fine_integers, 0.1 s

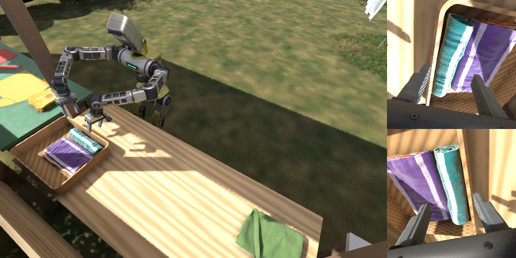R 587 -114 1003, 25 27 -93, -96 0 -26, 64. L 586 107 1002, 26 -24 -93, 96 1 27, 62. Base. Camera 958 1006 1936, -58 -32 -75, -53 84 6
58733,-11368,100301,-19906,19106,100,6450,58594,10694,100216,19912,19385,257,6211,0,0,0

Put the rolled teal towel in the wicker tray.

58203,-11598,100720,-19919,18987,45,6450,58090,10905,100641,19917,19369,332,6211,3,-1,2
